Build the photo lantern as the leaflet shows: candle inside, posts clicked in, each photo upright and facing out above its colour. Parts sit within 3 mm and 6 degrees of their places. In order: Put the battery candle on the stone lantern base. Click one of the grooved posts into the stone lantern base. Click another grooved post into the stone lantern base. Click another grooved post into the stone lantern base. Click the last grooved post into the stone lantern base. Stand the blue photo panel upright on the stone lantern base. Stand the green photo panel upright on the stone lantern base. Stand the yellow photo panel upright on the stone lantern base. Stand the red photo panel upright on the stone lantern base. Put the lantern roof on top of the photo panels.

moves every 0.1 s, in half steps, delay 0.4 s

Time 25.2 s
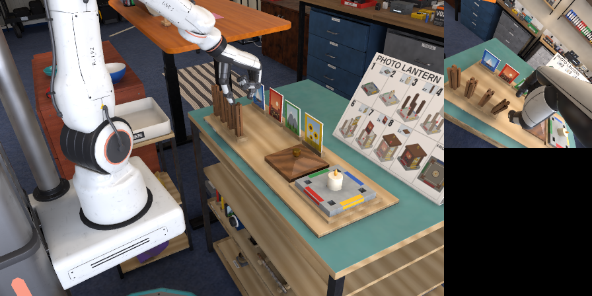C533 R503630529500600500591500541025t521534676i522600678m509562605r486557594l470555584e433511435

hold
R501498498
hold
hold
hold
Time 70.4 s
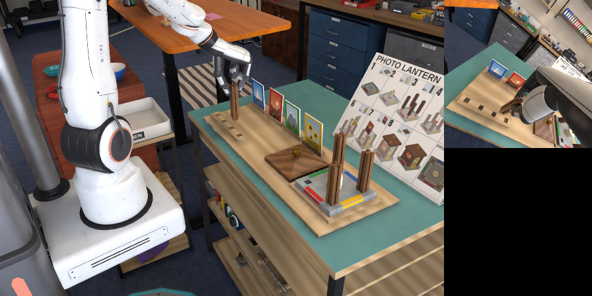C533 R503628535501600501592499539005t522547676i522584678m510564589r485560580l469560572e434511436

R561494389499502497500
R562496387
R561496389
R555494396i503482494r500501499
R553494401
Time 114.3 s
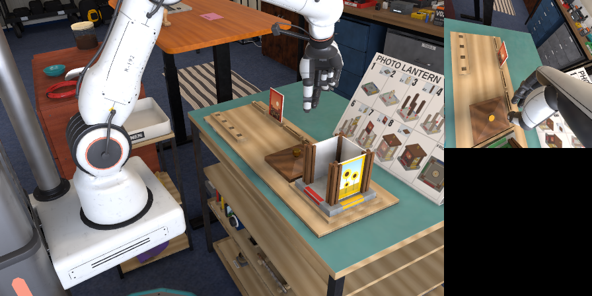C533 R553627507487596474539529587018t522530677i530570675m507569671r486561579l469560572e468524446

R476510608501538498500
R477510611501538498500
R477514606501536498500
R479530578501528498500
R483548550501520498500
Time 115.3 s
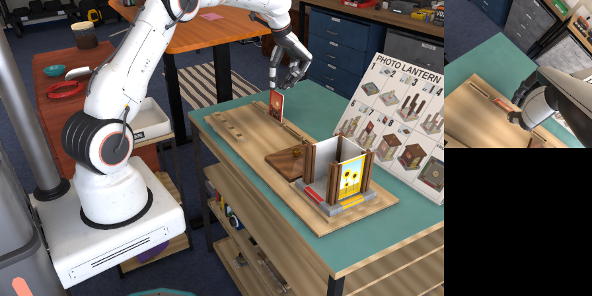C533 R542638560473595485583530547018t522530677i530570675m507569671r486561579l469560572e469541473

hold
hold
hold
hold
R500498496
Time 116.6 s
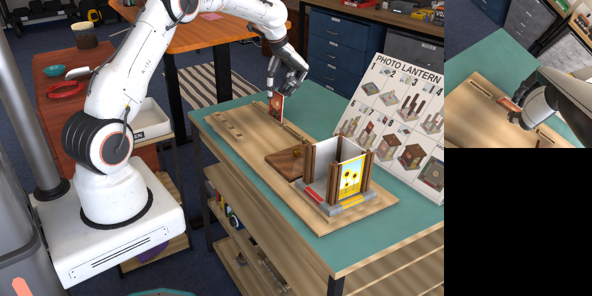C533 R540644559474596486583530547018t522530677i530570675m507569671r486561579l469560572e469540472

Rt503523494
Rt504526492i500496497m500498499
Ri500493496m500496498
Rt503523492i500489494m500493496
Ri500487493m500490495
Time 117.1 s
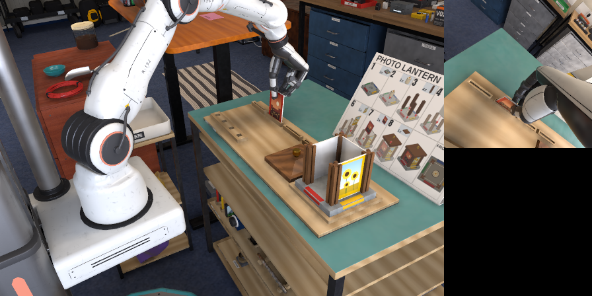C533 R540644559474596486583530547000t521550676i529570673m507568669r486561579l469560572e469540472

hold
hold
R501480498
R501462498
R503440495
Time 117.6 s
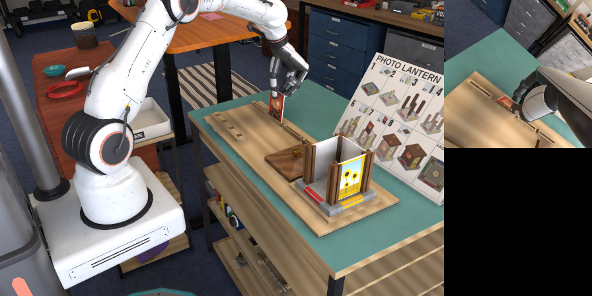C533 R541644559474596486583530547000t521551677i532569672m505568669r486561579l469560572e469540472

R502430481
R508434440
R513450398502500501500
R514458376
R514460372502500501500
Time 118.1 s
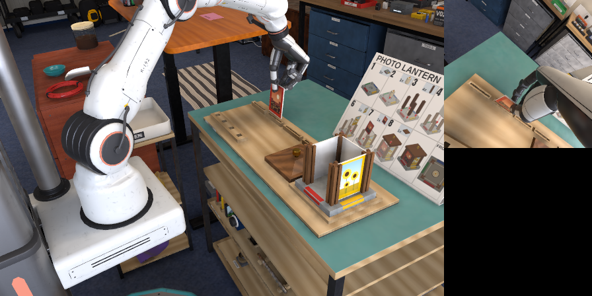C533 R541633558474596486583529547000t522550677i533569672m504567669r486561579l469560572e467536469

R514464372502500501500
R516464371500500500500
R516462373500500500500
R515462374500500500500
R514462372500500500500
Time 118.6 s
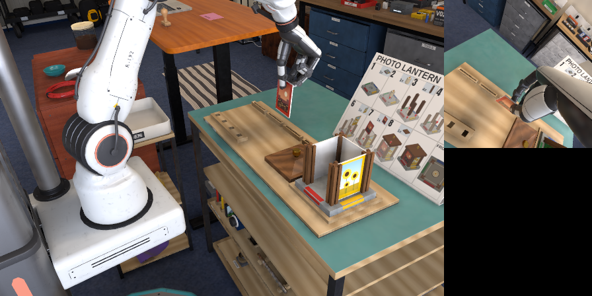C533 R545621527475596489584527548000t522550677i533569672m504567669r486561579l469560572e459521449

R515462370500500500500
R516462371500500500500
R515464374500500500500
R515464374
R513464374500500500500
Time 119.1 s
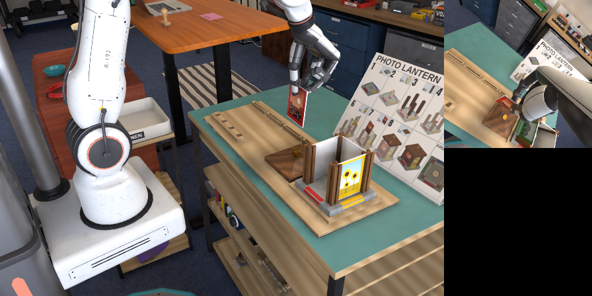C533 R549611492477597492584524548000t522550677i533569672m504567669r486561579l469560572e449513432

R514468376
R512478384500500500500
R510496412
R507514443
R504520473
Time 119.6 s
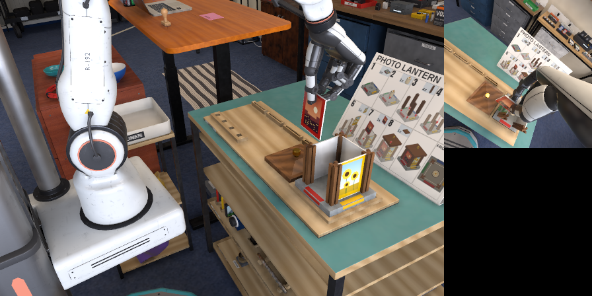C533 R552601458478597494585522548000t522550677i533569672m504567669r486561579l469560572e441511423

R502514492
R500506500
hold
hold
hold
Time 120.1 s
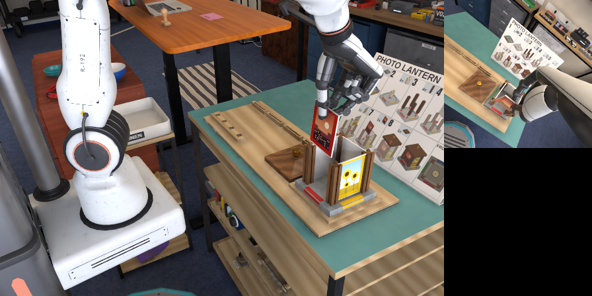C533 R554604444478597494585522548000t522550677i533569672m504567669r486561579l469560572e442511421

hold
hold
R497500501
hold
R497498501
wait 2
R499504497502496496500
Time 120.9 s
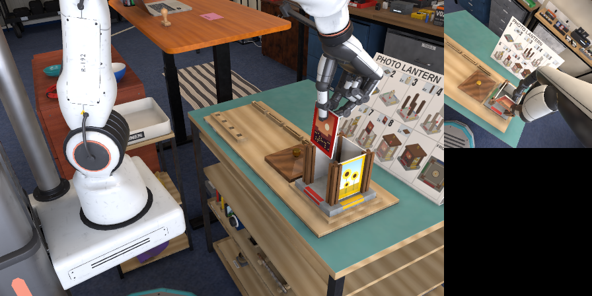C533 R554604445478597494585522548000t522550677i533569672m504567669r486561579l469560572e442511422

R498508495502494492500
R497510496
R498508499
R500508500
R499506497
R500504496
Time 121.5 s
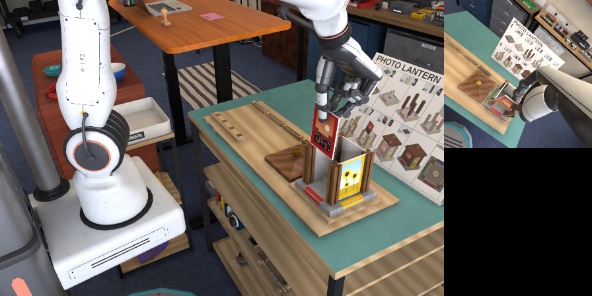C533 R554606444481598494584519551000t522550677i533569672m504567669r486561579l469560572e441511421

R500504496
R498508499498498499500
R496518505495498497500
R494532508493500497500
R494546508494500495500
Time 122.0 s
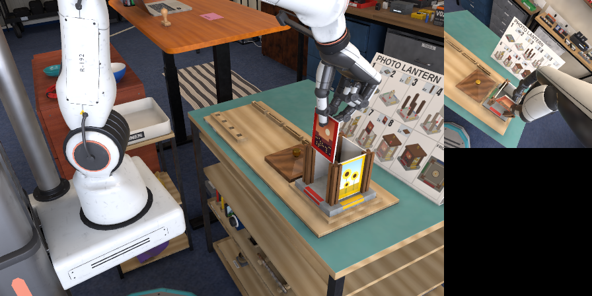C533 R554608444481598494584519551000t522550677i533569672m504567669r486561579l469560572e442511421

R497560507497500496500
R499570502
R498572499
R498564499
R498548499
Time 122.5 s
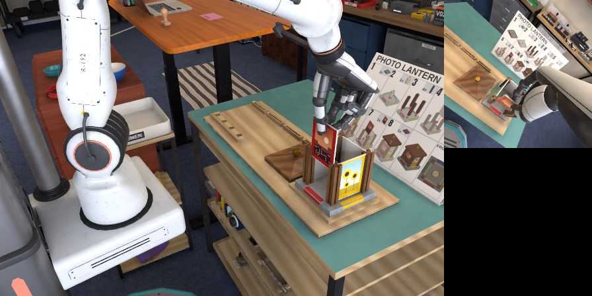C533 R554617445483598489584520550000t522550677i533569672m504567669r486561579l469560572e443511422

R498534499
R498522499
R498514499
hold
hold
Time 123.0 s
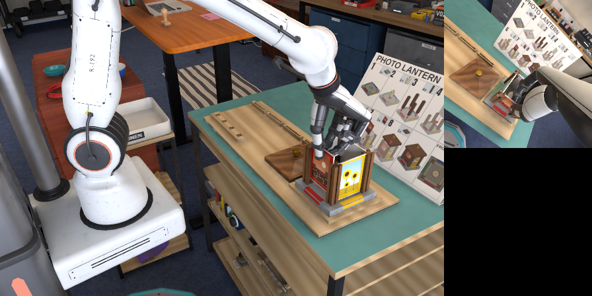C533 R554634445483598489584520550000t522550677i533569672m504567669r486561579l469560572e450513423

hold
Rt501485500i501507501m497512506
Rt503485500i500506501m497512507
Rt504484500i499507500m497512507
Rt499481500i500511503m500511504
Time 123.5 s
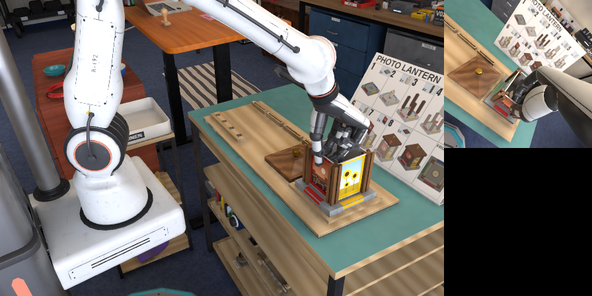C533 R554636445484598489584520550000t522550677i533569672m504567669r486561579l469560572e451513423

Rt497492500i499513504m501510502
Rt497498500i499507503
Rt498503500i498503502m503503500
Rt499503500i498501501
Ri499502501
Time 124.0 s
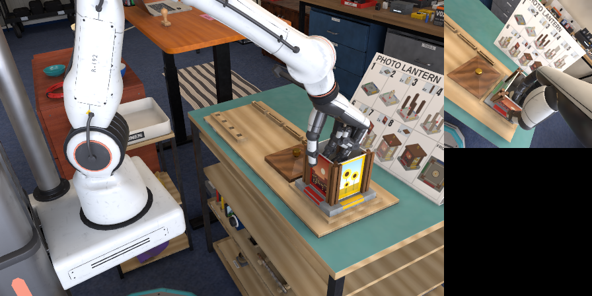C533 R554636445484598489584519550036t523527677i532584675m502585678r486561579l469560572e451513423

Rm501500500
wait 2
R498476499t500504500i493510501m502472462r500496514l502496512
R497452501m503474435
R495432511501496498500m502483442r500498511
R491432529502492496500m501499474l500500503
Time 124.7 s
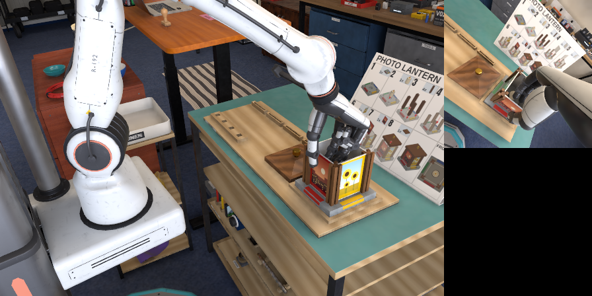C533 R554636445484598489584519550036t522531677i530588678m506588678r486561579l469560572e451513423

R481462560505482494500i498501500
R474498589508474493500m500499497
R470518603511470492500m500499497
R470526601513470491500m500500497
R471544595513472491500m500500498
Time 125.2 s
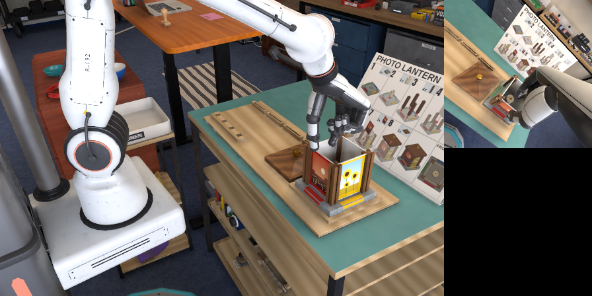C533 R553623450487599490583516554023t522534677i523597678m508561612r486557593l470555584e442511423

R474564583512474493500m500501498
R479578568511480494500m500501498
R484582548511486496500
R491572524m500501498
R496554509504498500500
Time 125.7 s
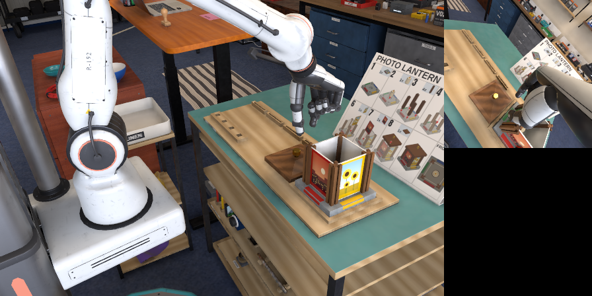C533 R546630477497600496566505575023t522535677i522598678m509560608r486557593l470556584e446512427

R497530501
R498518499503500499500
hold
hold
hold
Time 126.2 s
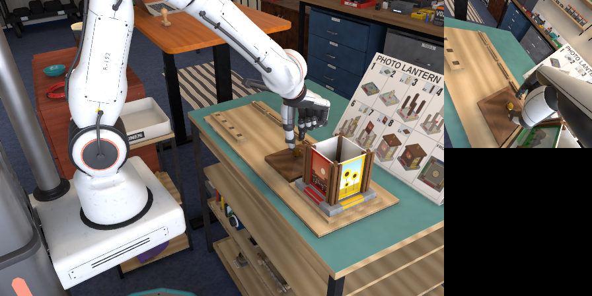C533 R544648486499600500558501581024t522535677i522598678m509562605r486557594l470556584e456516431

R499518497t500505500i500494500
R499536497501500498500
R498536499t500505500i500493499
R498522499t500504500i500493499
Rt500504500i500494500
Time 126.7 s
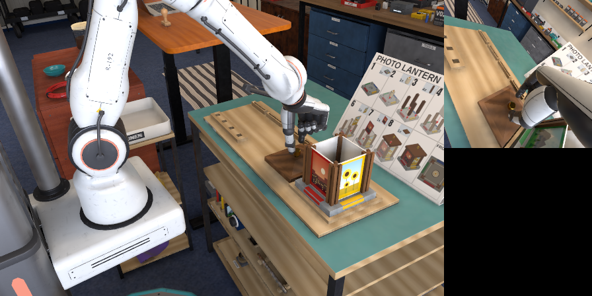C533 R544650486500600501558499581023t522535677i522598678m509562605r486557594l470556584e458516431

R499500497t500504500
Rt499504500i500496500
Rt499504500i500499500
Rt500502499i501496499
Rt501510497i502489496m500500497r500500497l500500498
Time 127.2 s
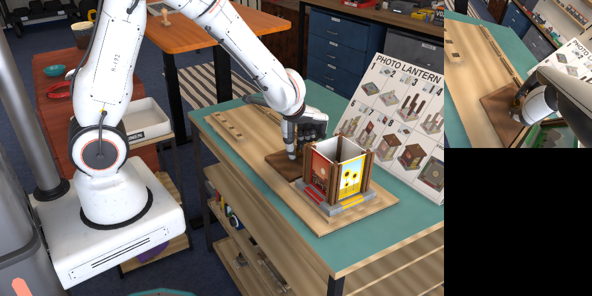C533 R544657486500600501558499581010t522542677i522587678m509562605r486557594l470556584e461518433

Rt502517495i503481494m500500495r500500496l501500496
Rt502519494i503480493r500500496l501501496
Rt502519494m500500495r500500496l501501496
Rt502520494m500500496r500500496l501501496
Rm500500496r500501496
R498494499t502519494m500500496r500501496l500501497
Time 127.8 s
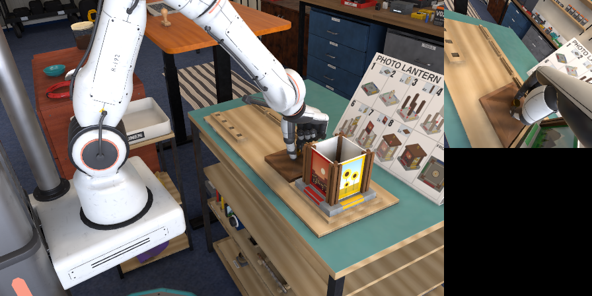C533 R544657486500600501558499581006t522545676i523584678m509562601r486557590l470556581e461518433

R498476499m500500496r500501496l500501497
R498450499m500500496r500501496l500501497
R500416496m500500496l500501497
R502392490m500501496r499502498
R506378487
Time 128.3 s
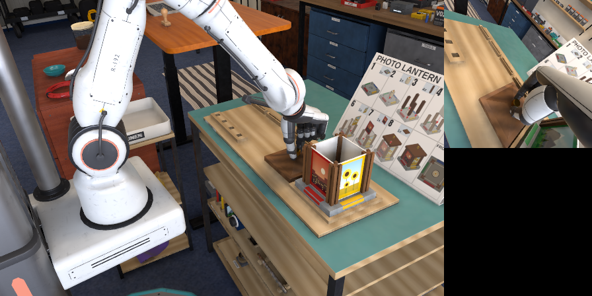C533 R544655486500600501558499581006t522546676i523584678m509563594r486558584l470558575e460517432

R509378480
R519386460r500502499l500501499
R531400439
R546434416498502504500
R556470398
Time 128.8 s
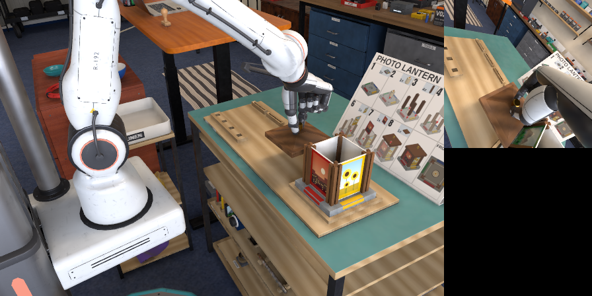C533 R545628484501600502558498581007t522546676i523584678m509564589r486560580l469559573e444512426

R558494395
R553504401
R538512427
R523520456498502499500
R509518480
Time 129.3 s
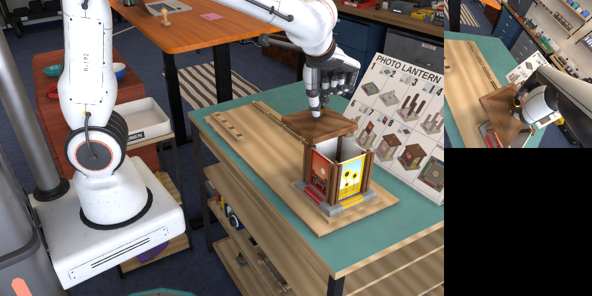C533 R557613461500600502559498581007t522546676i523584678m509564589r486561580l469560572e446512422

R502512492
R498504499
Rt503519494
hold
hold
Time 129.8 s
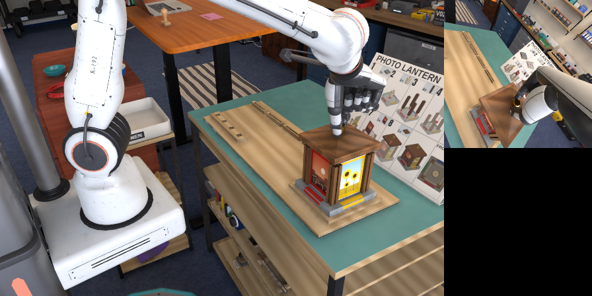C533 R564617450500600501559499580007t522546676i523584678m509564589r486561580l469560572e452514420

R498502499501500498500
R496508498504500497500
R496512498
R498512499
R498512499
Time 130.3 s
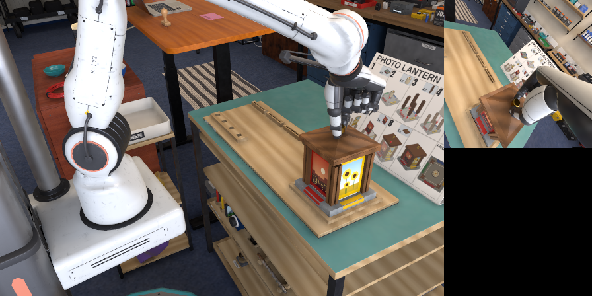C533 R563618450501600501559499580007t522546676i523585678m509564589r486561580l469560572e452514420

R498510499
R498508499
R497506501
hold
R498498499
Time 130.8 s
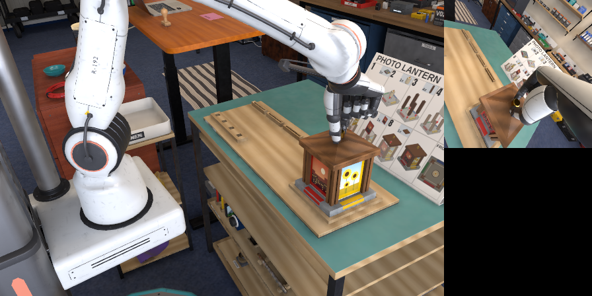C533 R563622450501600502559497580007t522546676i523585678m509564589r486561580l469560572e454514420

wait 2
Rt502510497i501490497
Rt499500500i500499500
Rt500499500i500501500
Rt500499500i500502500
Rt501498500i500502500
R498494499i500502500
R498474499t500492500i499509500m500498504r500497504l501498505
